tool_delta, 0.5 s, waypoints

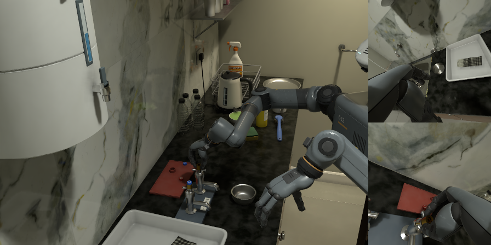R 15 882 1329, 0 100 0, -74 0 68, 14, tips 17 32 123, 25 62 124, 6 63 124, -14 43 56. L 218 687 801, 0 100 0, 98 0 19, 96, tips 17 13 122, 29 -106 123, 6 -107 125, -18 -107 121. Base. Camera 1895, -2 46 89, 100 5 0

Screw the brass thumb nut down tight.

R499499500500500507502t500498500i500501500m500502500r500500500 L501500499500500500500 B500500500
